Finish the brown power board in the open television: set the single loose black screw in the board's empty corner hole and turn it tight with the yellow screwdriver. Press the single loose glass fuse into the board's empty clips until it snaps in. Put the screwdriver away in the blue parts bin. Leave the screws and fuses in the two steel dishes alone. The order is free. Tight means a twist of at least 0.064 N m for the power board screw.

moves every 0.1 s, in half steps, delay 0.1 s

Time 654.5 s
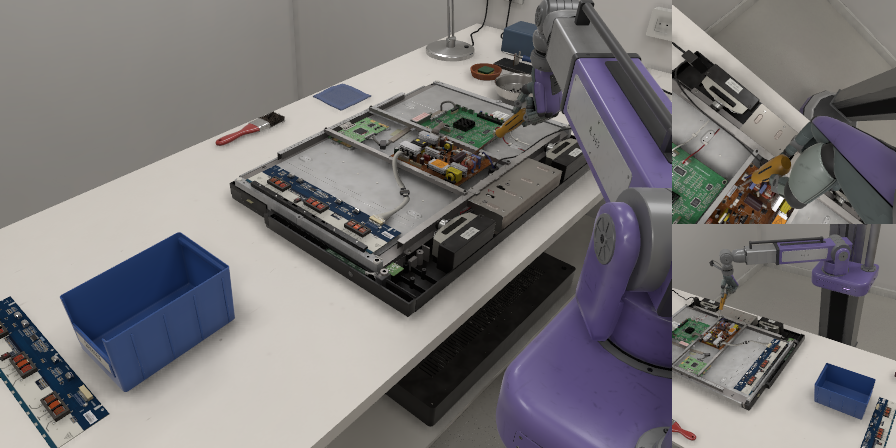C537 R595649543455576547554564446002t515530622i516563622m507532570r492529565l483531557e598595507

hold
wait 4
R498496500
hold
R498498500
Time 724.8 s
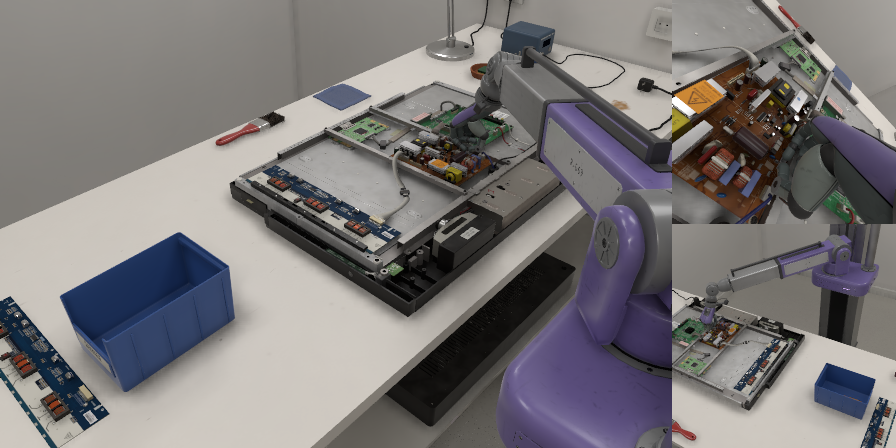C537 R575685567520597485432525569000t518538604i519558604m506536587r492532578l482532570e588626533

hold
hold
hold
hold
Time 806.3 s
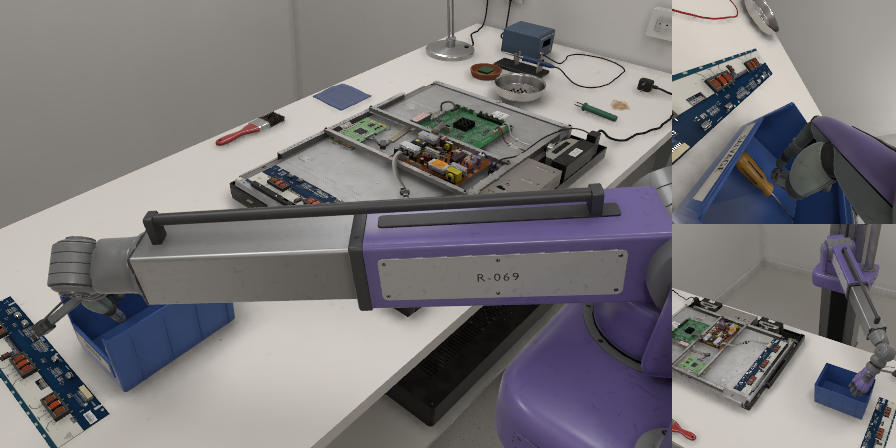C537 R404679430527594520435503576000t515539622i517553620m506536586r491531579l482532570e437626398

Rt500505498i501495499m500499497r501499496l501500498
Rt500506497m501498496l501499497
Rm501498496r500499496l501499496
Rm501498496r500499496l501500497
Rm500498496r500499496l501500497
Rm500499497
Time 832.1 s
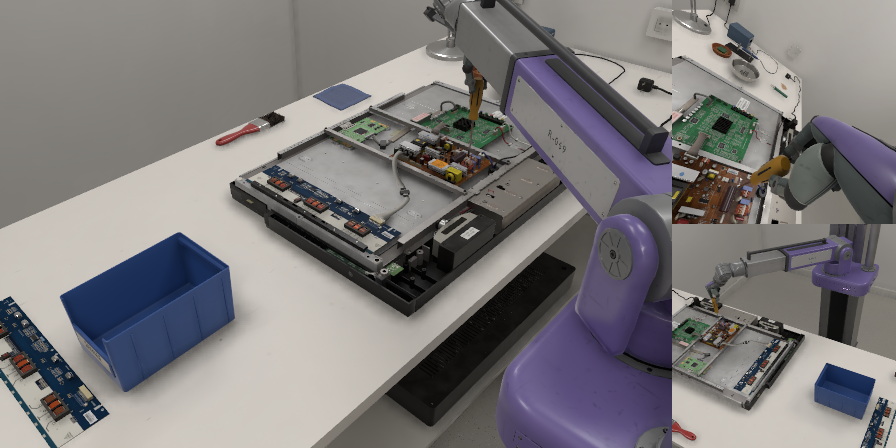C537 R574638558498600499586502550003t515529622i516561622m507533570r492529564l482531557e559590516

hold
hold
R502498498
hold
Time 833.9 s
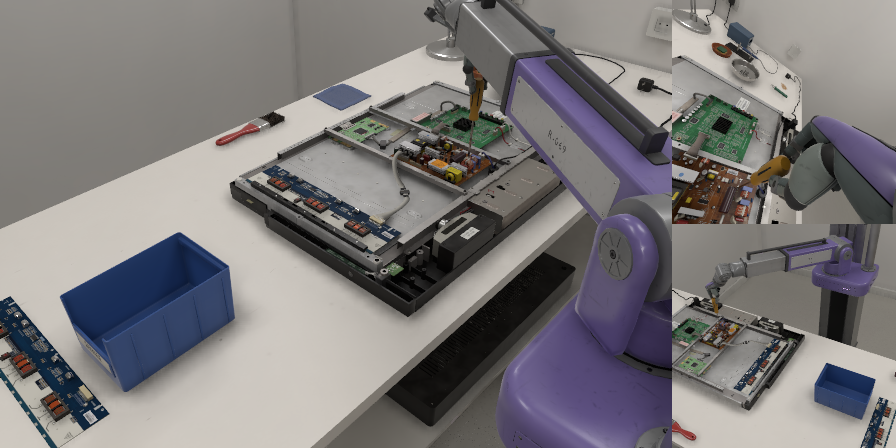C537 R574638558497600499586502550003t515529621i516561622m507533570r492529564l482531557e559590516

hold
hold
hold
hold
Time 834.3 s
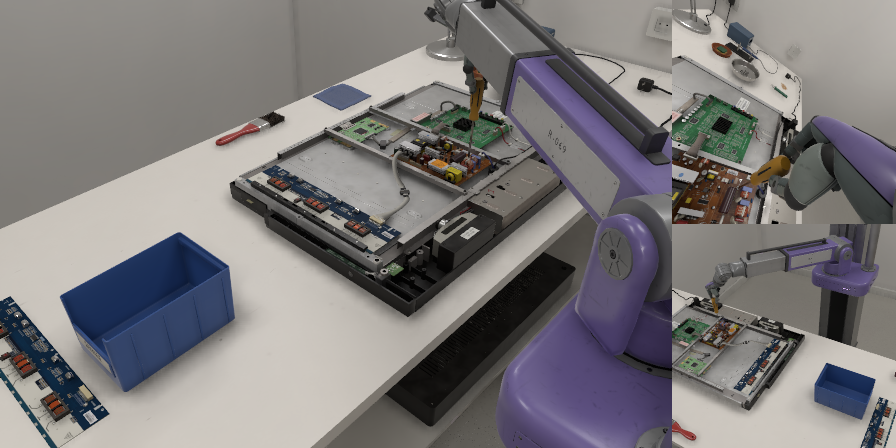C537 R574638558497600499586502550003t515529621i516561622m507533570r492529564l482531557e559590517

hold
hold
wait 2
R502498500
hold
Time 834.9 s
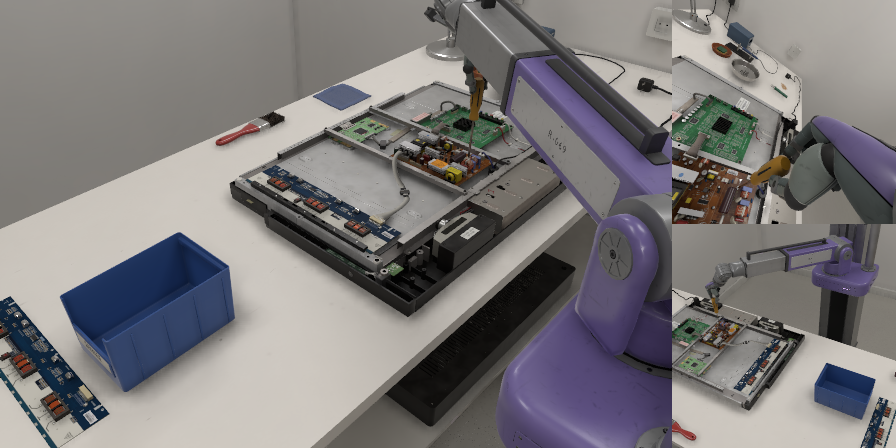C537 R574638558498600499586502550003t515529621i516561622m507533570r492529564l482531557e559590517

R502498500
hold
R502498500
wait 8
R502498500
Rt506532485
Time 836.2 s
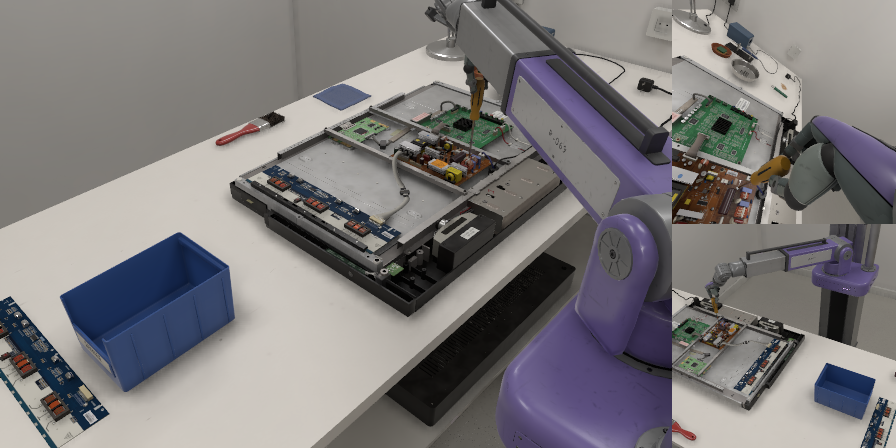C537 R575638558498600499586502550003t515529621i516561622m507533570r492529564l482531557e560590517

hold
R500498500
R502498502
hold
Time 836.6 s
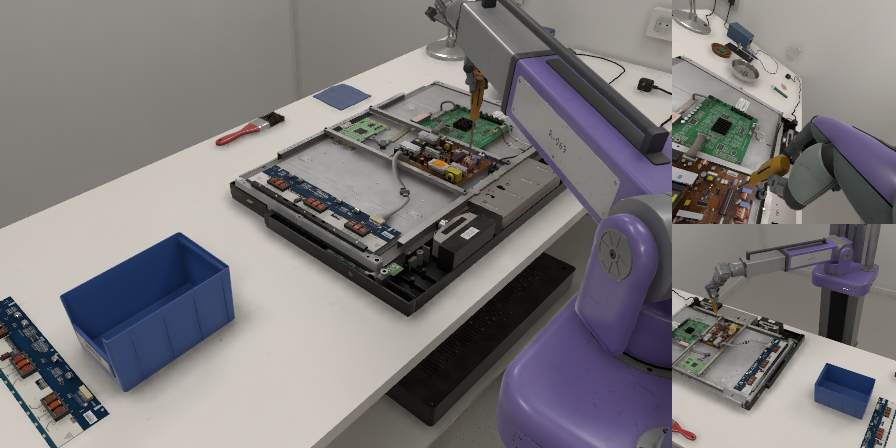C537 R575638559498600499586502550003t517529622i516561622m507533570r492529564l482531557e560590517

hold
hold
R502498500
hold
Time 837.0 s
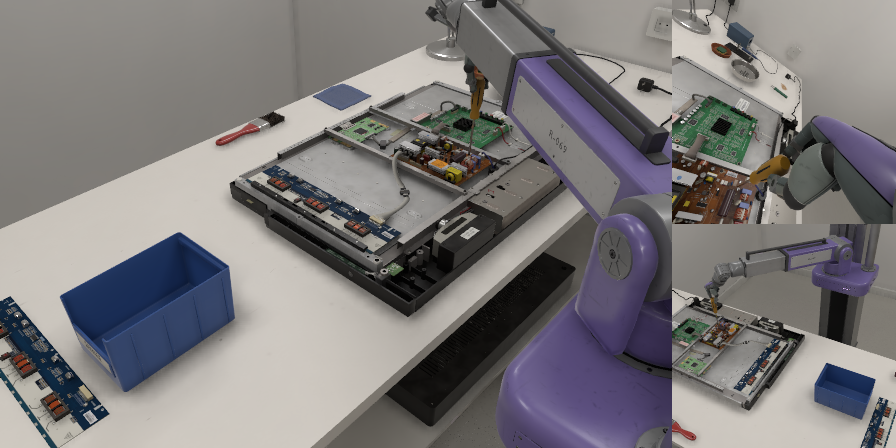C537 R575638559498600499586502550003t517529622i516561622m507533570r492529564l482531557e560590517

hold
R500498498t502532485
hold
hold
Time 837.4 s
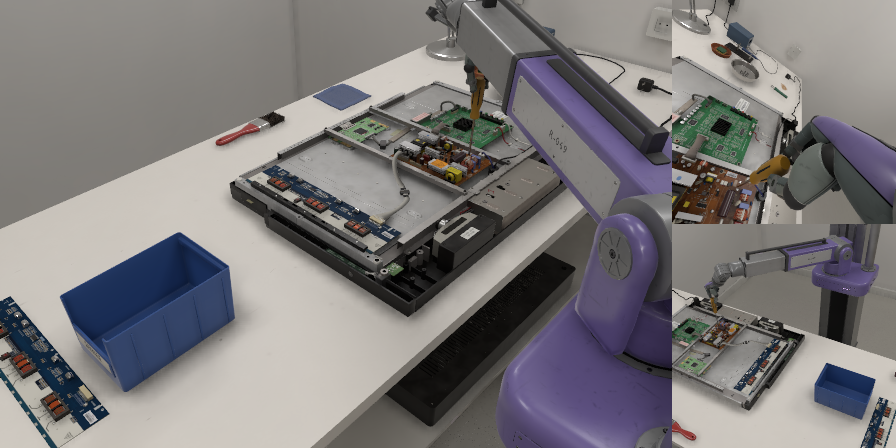C537 R575638559498600499586502550003t516529622i516561622m507533570r492529564l482531557e560590517

hold
hold
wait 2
R502494498
R502490498
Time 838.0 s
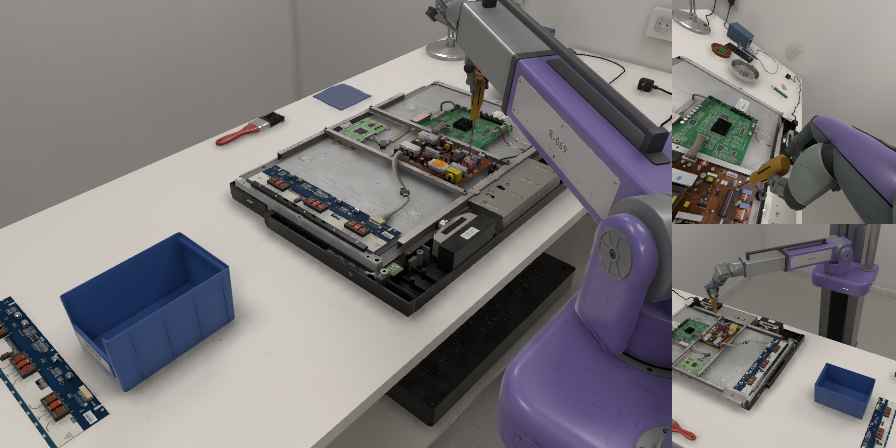C537 R575638559498600499586502550003t516529622i516561622m507533570r492529564l482531557e560590517

R502484500
R504478499
R506474499
R510474498500502502500
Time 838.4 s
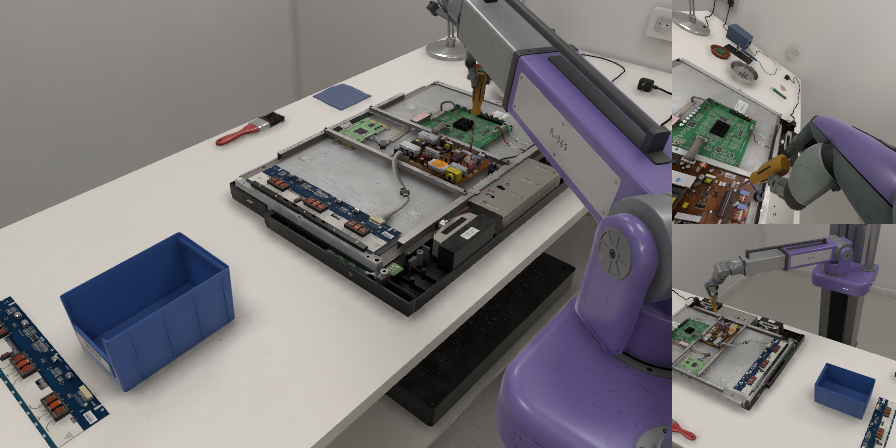C537 R576634559497600499586503550003t516529622i516561622m507533570r492529564l482531557e560586518

R522480495500512510500
R533486493502522518500
R539492490503526522500
R538496488503528522500
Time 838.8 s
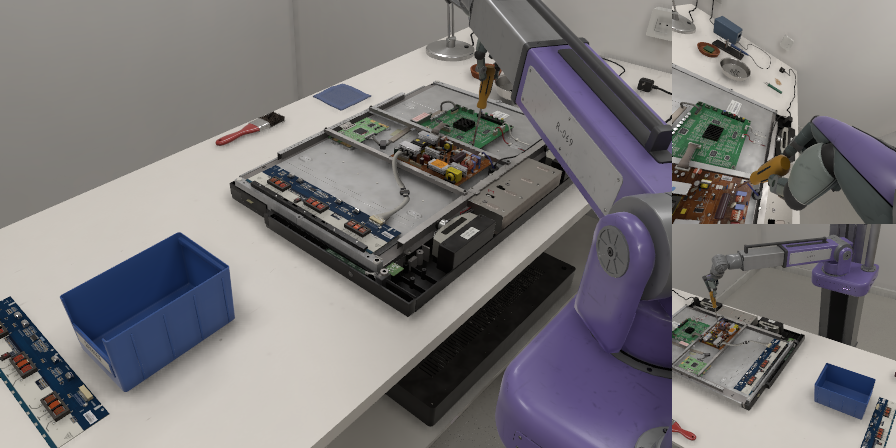C537 R581632558487599502591512539003t516529622i516561622m507533570r492529564l482531557e568582518

R536500486503528522500
R534504485503528522500
R533506483503526522500
R533506481503526522500
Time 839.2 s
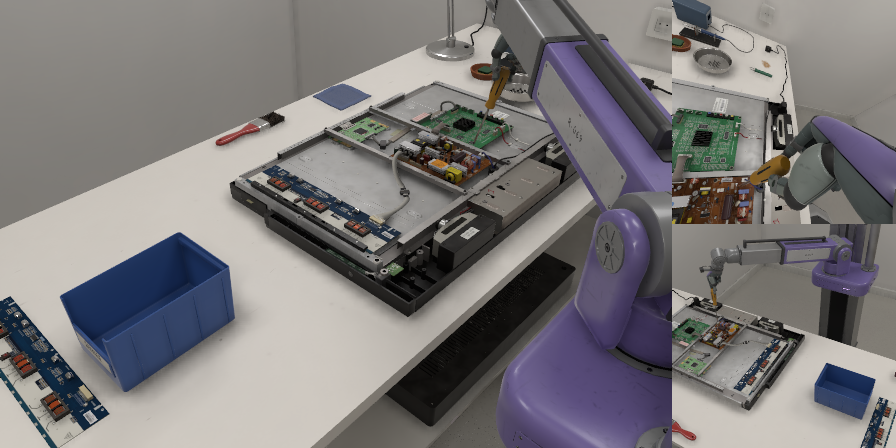C537 R588633555471596508594526520003t516529621i516561622m507533570r492529564l482531557e579581517

R530508479502528520500
R528510478502528520500
R526512476503526522500
R526512476503526522500
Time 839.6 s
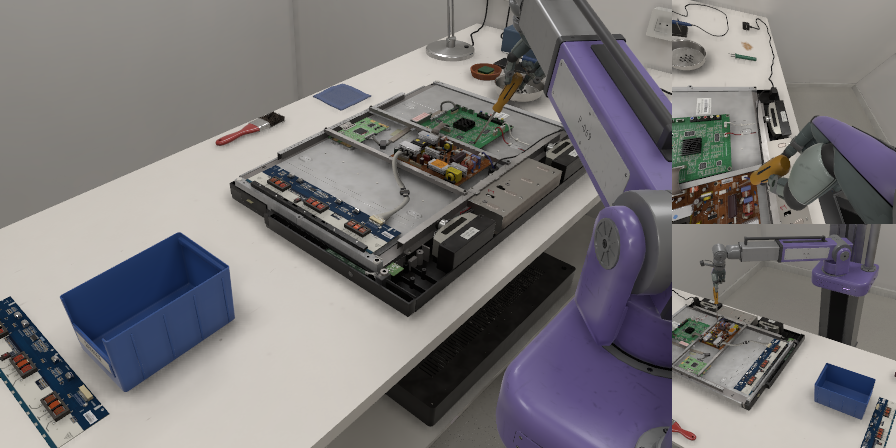C537 R594635551459590517591541502003t516529621i516561622m507533570r492529564l482531557e589583514

R523514475503526522500t502532485i506467485
R521516473503526522500
R519518473503526522500
R518518472502528520500i506468486
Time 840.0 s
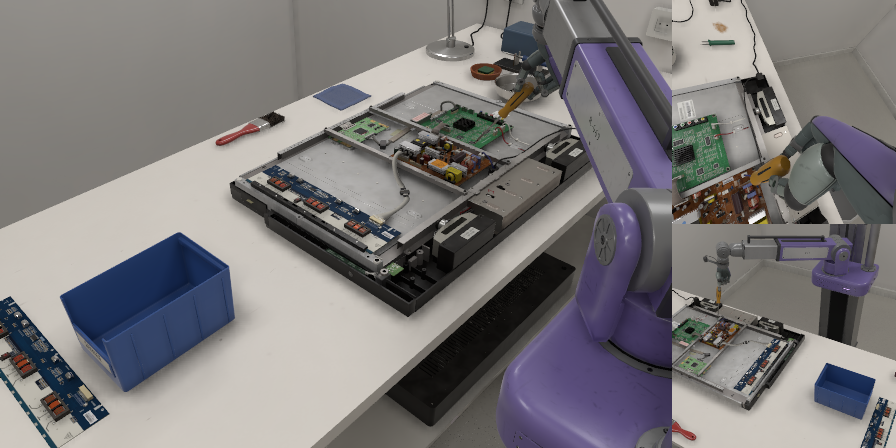C537 R598638546449582528582556486003t514529621i517561622m507533570r492529564l482531557e598586508

R516520470502528520500
R512520471503526522500
R510522471503526522500
R508522470503526522500
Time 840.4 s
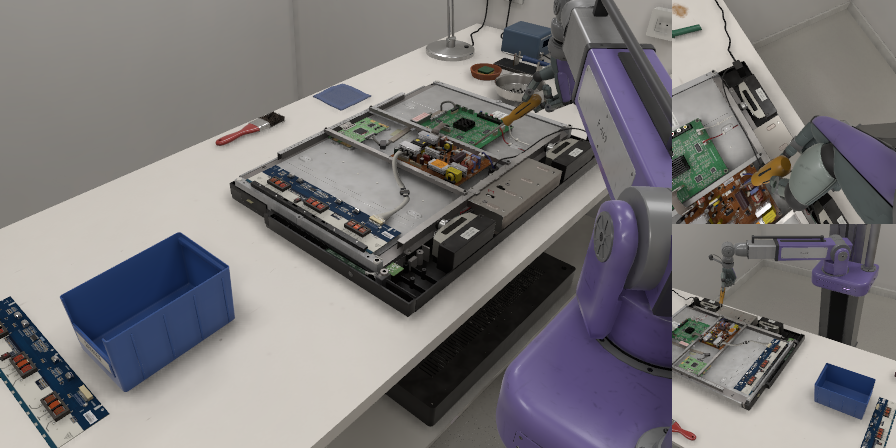C537 R600643541444572540568568472003t514529621i516561622m507533570r492529564l482531557e605591500

R506522470501526522500
R504524471503528522500
R502524469503528522500
R500524471502524520500
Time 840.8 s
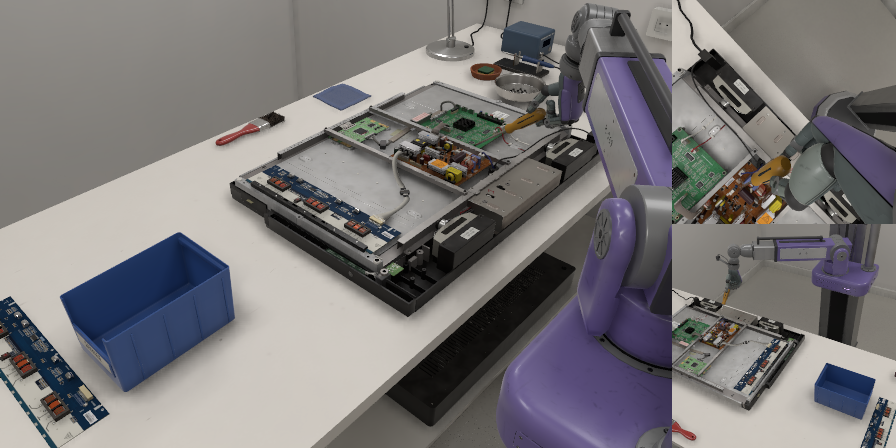C537 R601648534443561555546579460003t514529621i516561622m507533570r492529564l482531557e610596492

R498526482501514512500
R498526492
R500522498t506532485
R500518500500500500500
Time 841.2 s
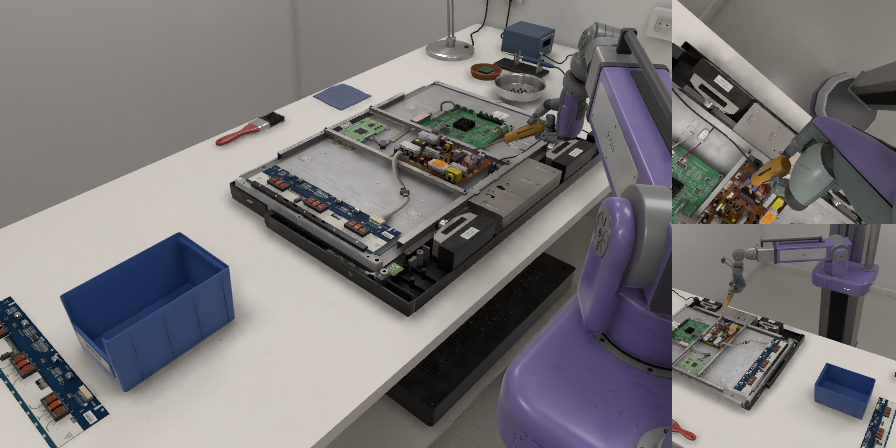C537 R601653533443559557541581458003t514529621i516561622m507533570r492529564l482531557e611602489

R500512500
R500506498
R500502498
hold
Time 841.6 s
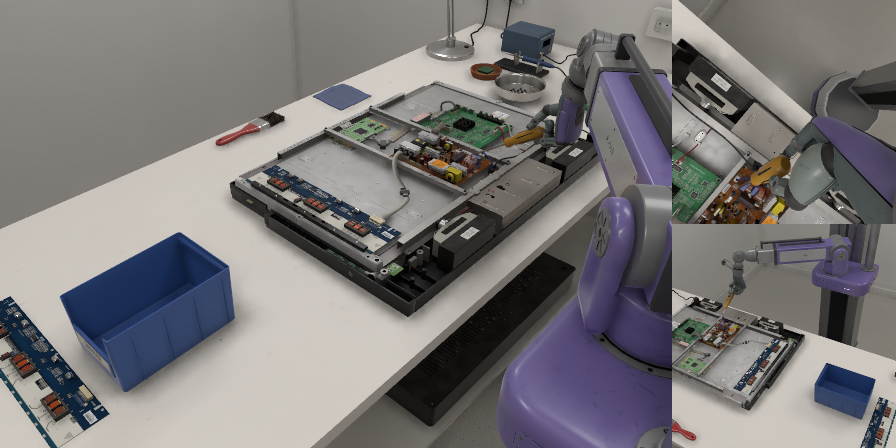C537 R601655533443559557541581458003t515529621i516561622m507533570r492529564l482531557e611603488

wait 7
R500502500
R500504500
R500504500
R500504498
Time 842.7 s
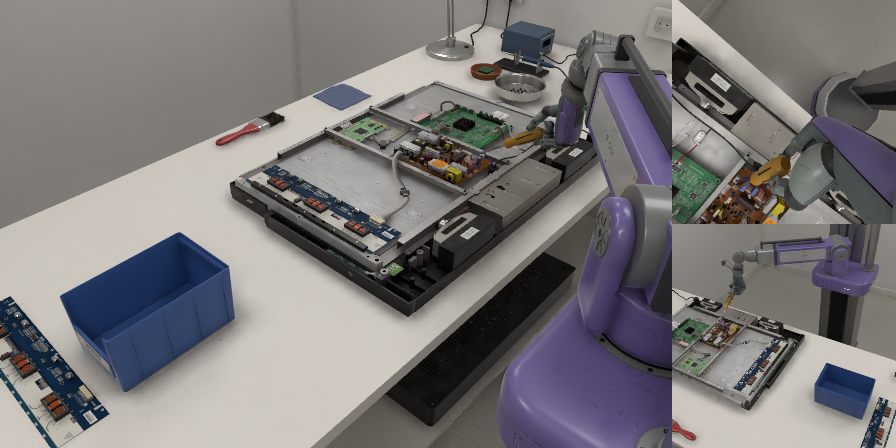C537 R601656533443559557541581458003t515529621i516561622m507533570r492529564l482531557e611604489

R500504498
R498504500
R498504500
R500502500
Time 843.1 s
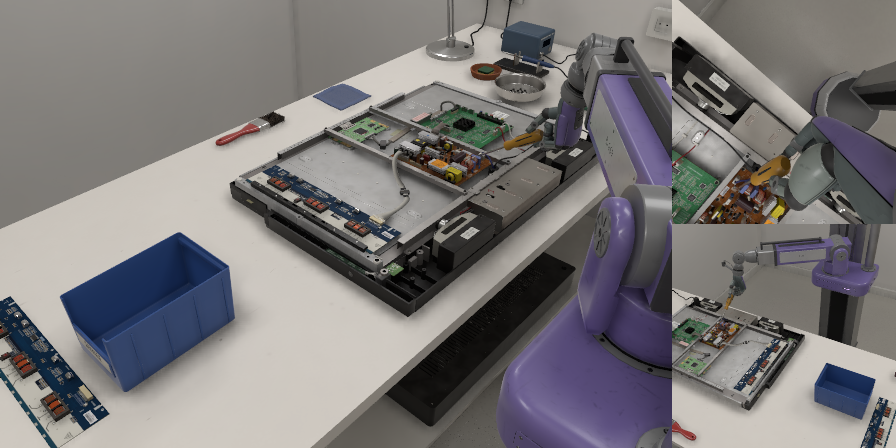C537 R601657533443559557541581458003t515529621i516561622m507533570r492529564l482531557e611605489

R500500500
hold
hold
hold
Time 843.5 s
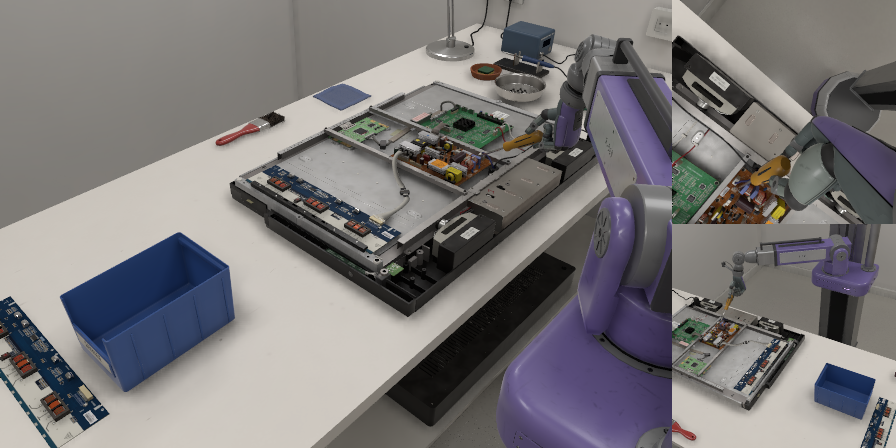C537 R601658533443559557541581458003t515529621i516561622m507533570r492529564l482531557e611605489

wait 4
R500500500
R498500500
hold
R498498500
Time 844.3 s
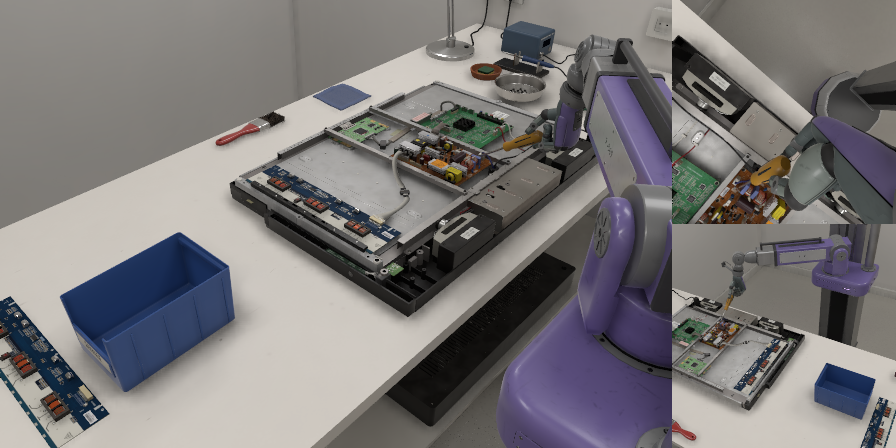C537 R601658534443559557541581458003t515529621i516561622m507533570r492529564l482531557e611605489

hold
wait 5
Rt506532485i506469487
hold
hold
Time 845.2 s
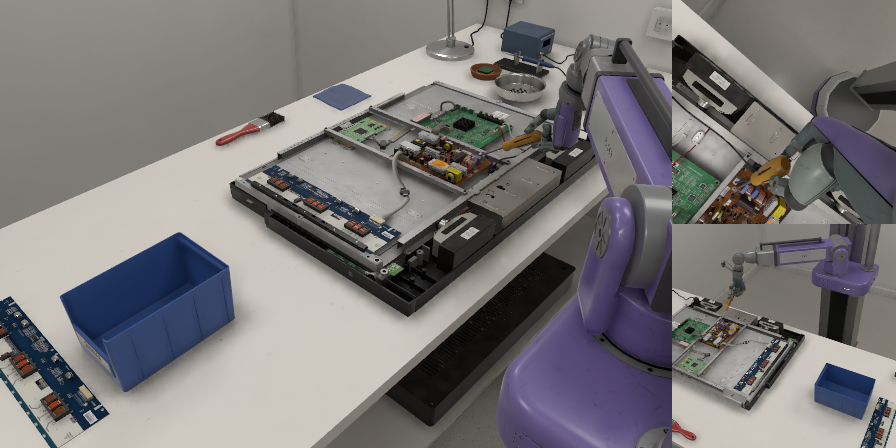C537 R601658534443559557541581458003t516529622i516561622m507533570r492529564l482531557e611605489

Ri506467486
R498498500
hold
hold
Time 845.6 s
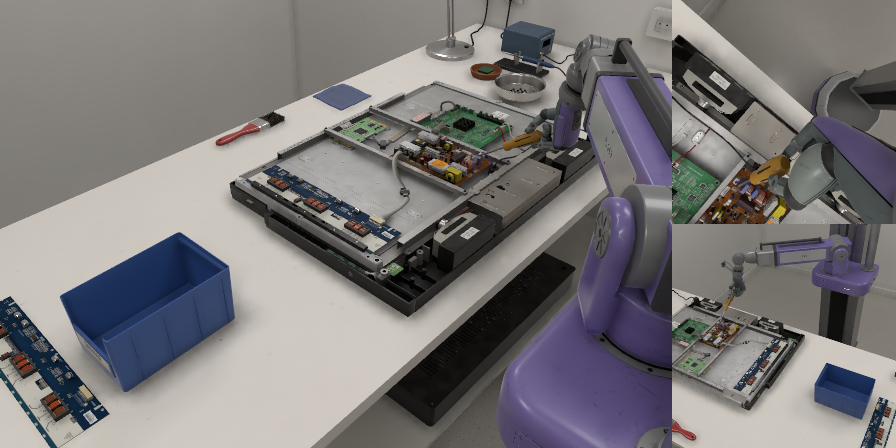C537 R600658534443559557541581458003t517529622i516561622m507533570r492529564l482531557e610605489

R498500500
hold
hold
hold
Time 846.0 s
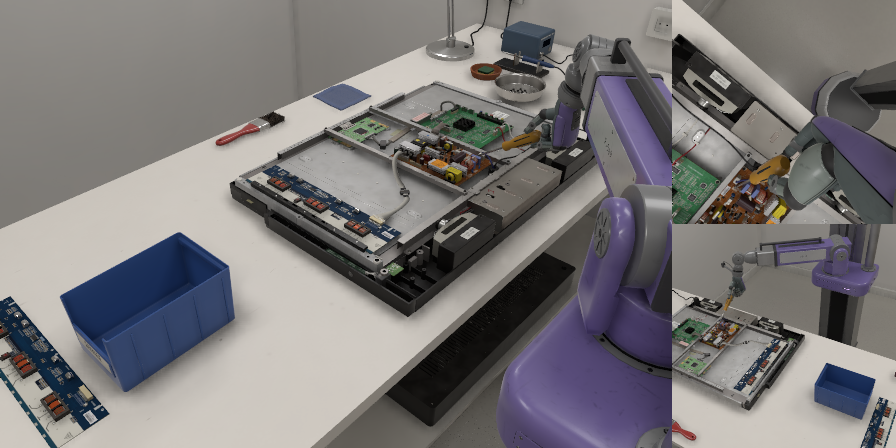C537 R600658534443559557541581458003t517529622i516561622m507533570r492529564l482531557e610605490

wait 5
R500498498
hold
R502496498
hold
hold
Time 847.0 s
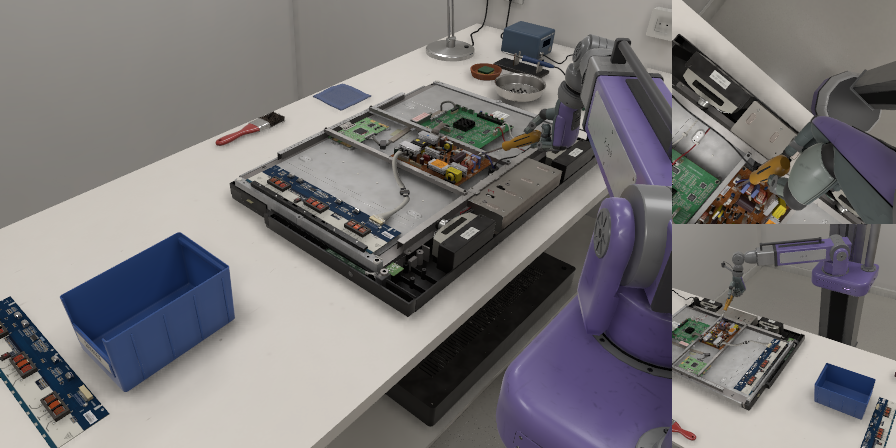C537 R600658534443559557541581458003t517529622i516561622m507533570r492529564l482531557e610605489

hold
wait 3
Rt503532485i506468486
R502498498
R501498496
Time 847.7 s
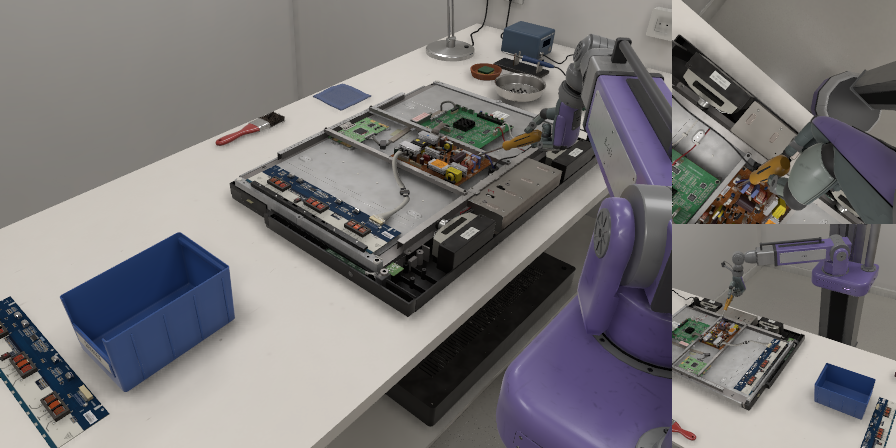C537 R600658534443559557541581458003t516529622i516561622m507533570r492529564l482531557e611605489

hold
R499498496
R497498497
R497498497
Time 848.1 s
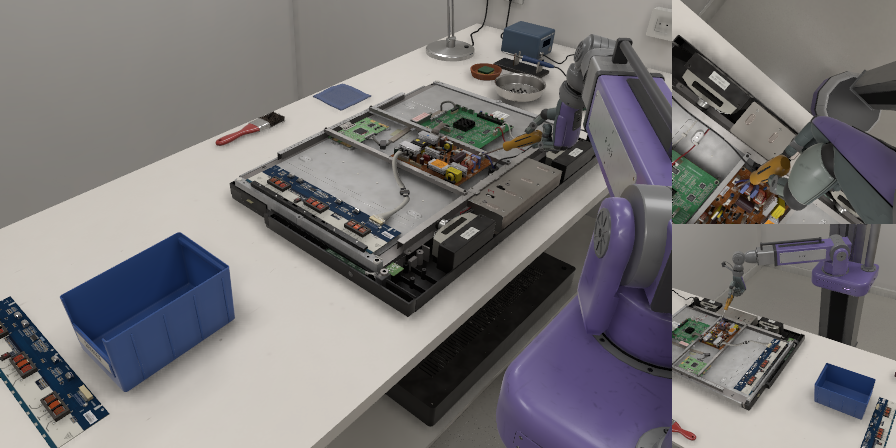C537 R600658533443559557541581458003t516529622i516561622m507533570r492529564l482531557e610605489

R497500497
hold
R498498498
hold
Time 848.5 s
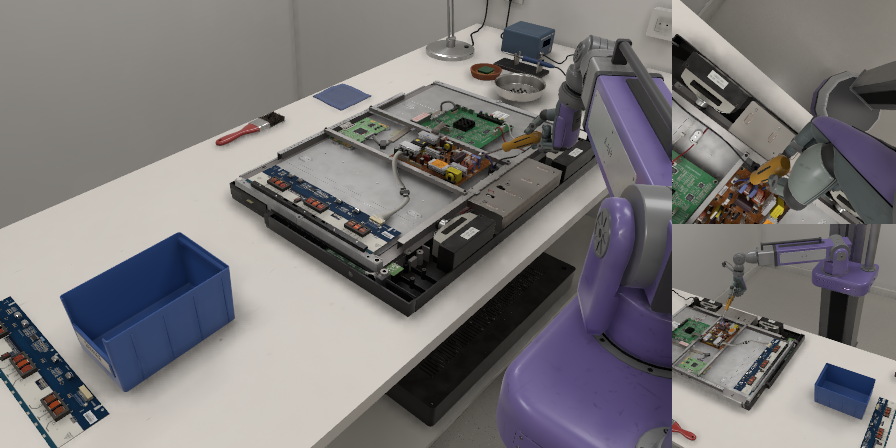C537 R600658533443559557541581458003t516529622i516561622m507533570r492529564l482531557e610605488

hold
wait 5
R498500500t502532485
hold
hold
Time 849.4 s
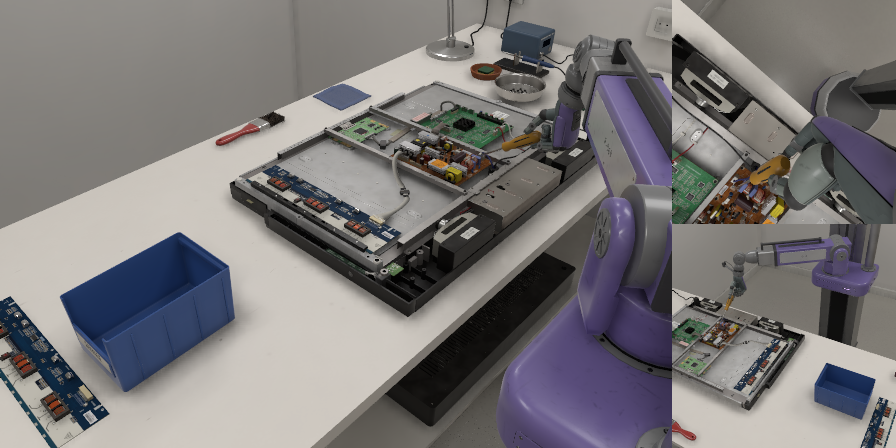C537 R600658533443559557541581458003t515529621i516561622m507533570r492529564l482531557e610605488

R500498500
hold
R498498502
hold
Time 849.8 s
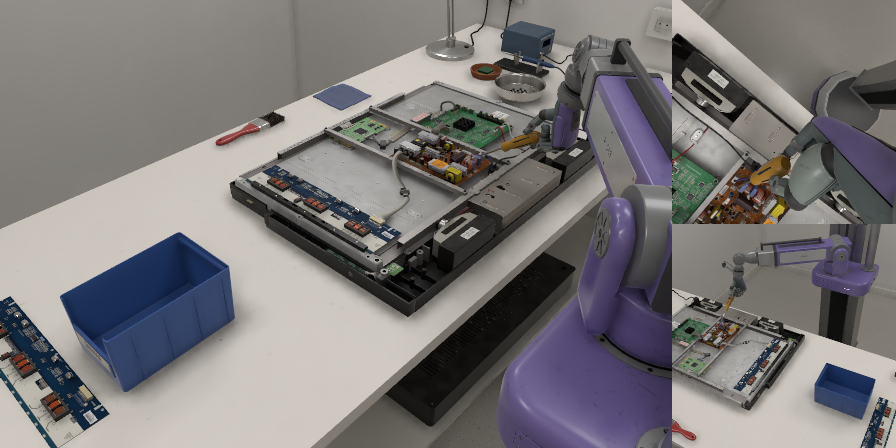C537 R600658533443559557541581458003t515529621i516561622m507533570r492529564l482531557e610605489

hold
hold
hold
hold
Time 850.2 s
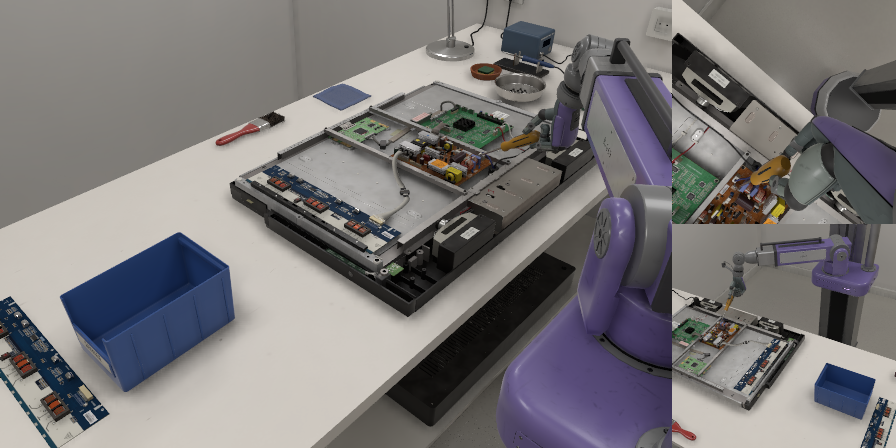C537 R599658533443559557541581458003t515529621i516561622m507533570r492529564l482531557e610605489

hold
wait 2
R500498500
hold
hold
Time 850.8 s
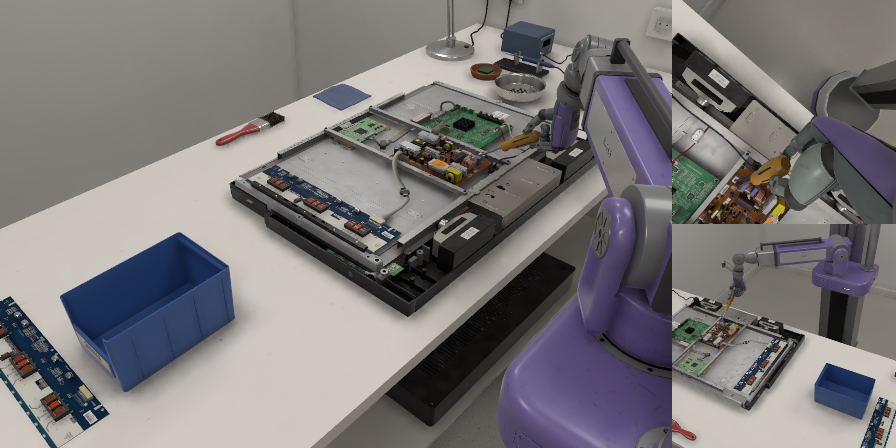C537 R599658534443559557541581458003t515529621i516561622m507533570r492529564l482531557e610605489

R502498500
hold
R500498500
hold
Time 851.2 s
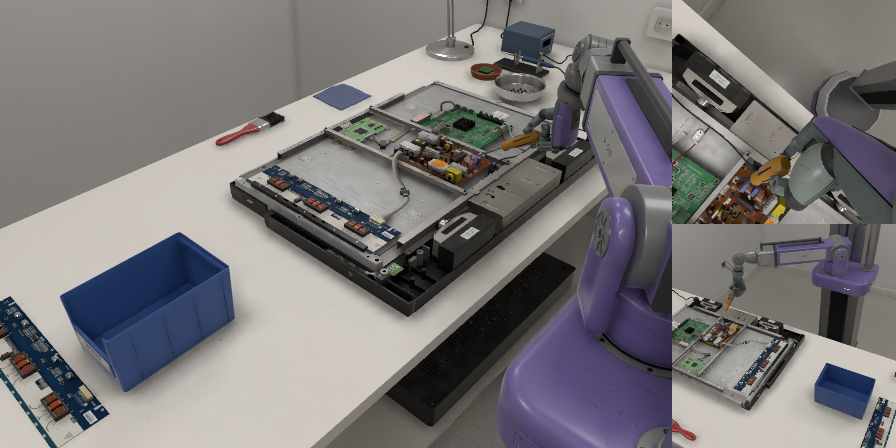C537 R600658534443559557541581458003t515529621i516561622m507533570r492529564l482531557e610605489

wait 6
R500498500
hold
hold
R498500500
hold
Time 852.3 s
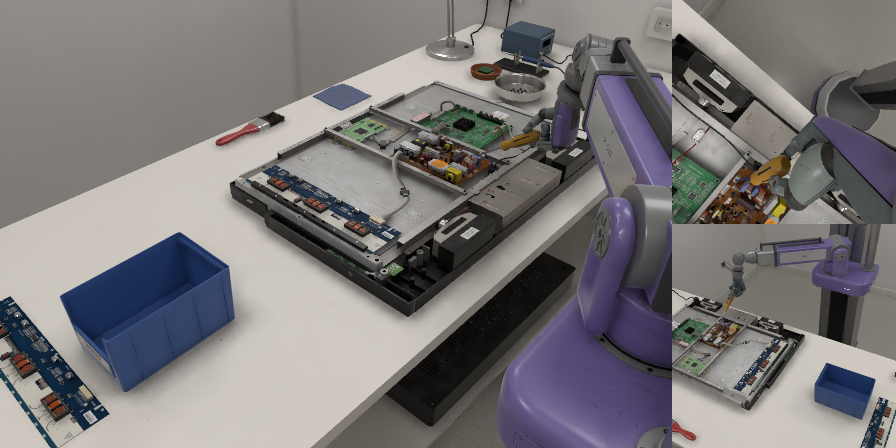C537 R600658534443559557541581458003t515529621i516561622m507533570r492529564l482531557e610605489

hold
hold
hold
hold
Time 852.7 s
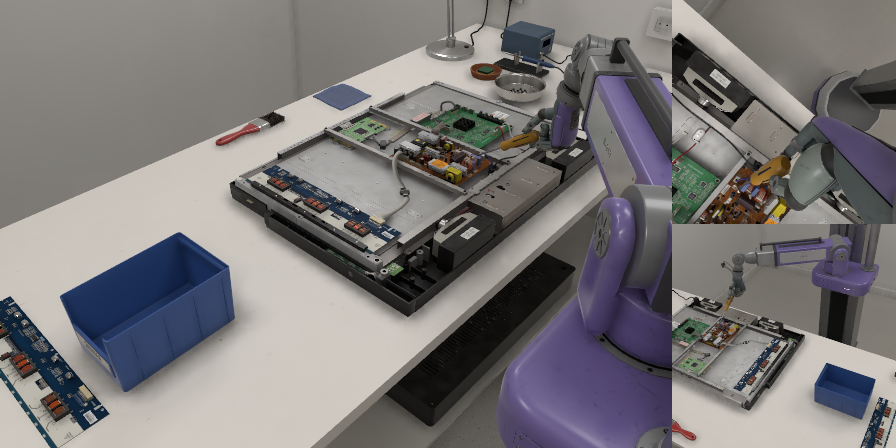C537 R599658534443559557541581458003t515529621i516561622m507533570r492529564l482531557e610605489

hold
hold
R502496498
R503496497
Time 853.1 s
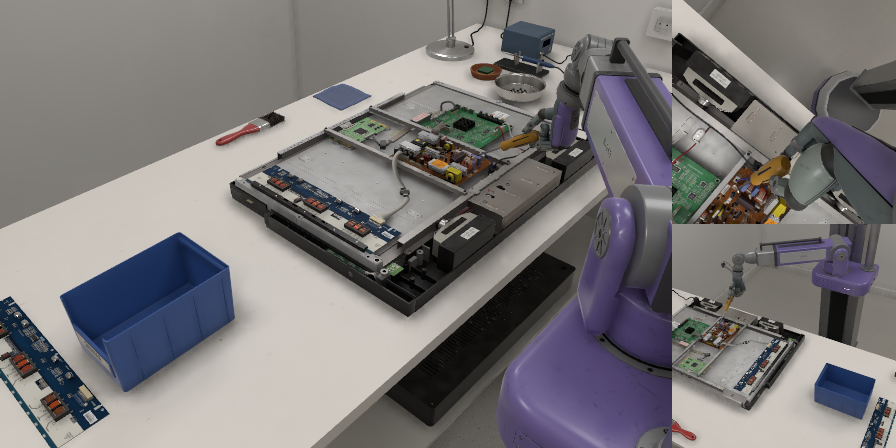C537 R600658534443559557541581458003t515529621i516561622m507533570r492529564l482531557e610605489

R503494495
R503494495
R505492495t505532485
R505492497
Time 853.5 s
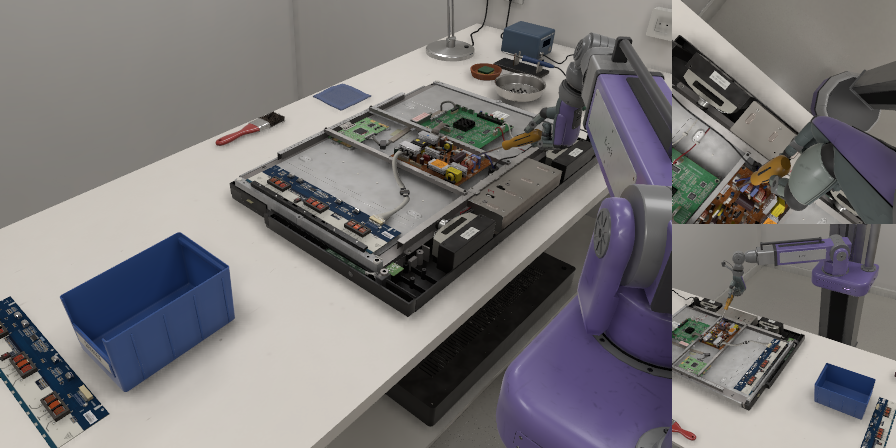C537 R600657533443559557541581458003t515529621i516561622m507533570r492529564l482531557e611604489

R502492498
R500492498
R498490500
R498492500
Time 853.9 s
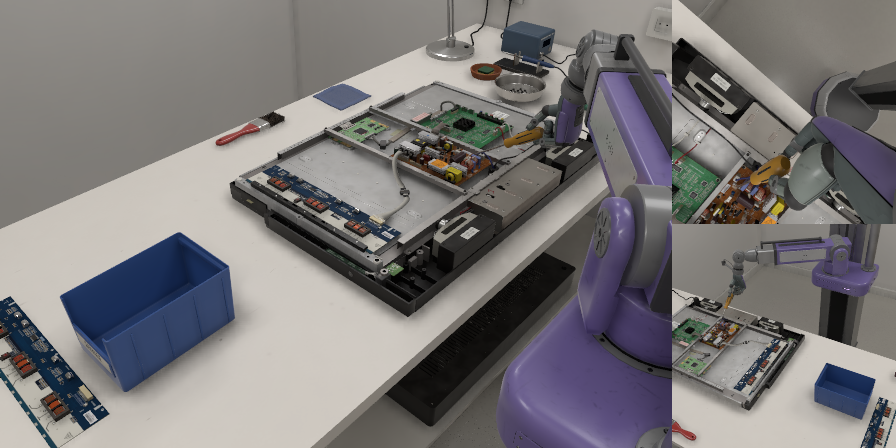C537 R601655533443559557541581458003t515529621i516561622m507533570r492529564l482531557e611603489

R497494503
R495496505
R493498506
R493500506
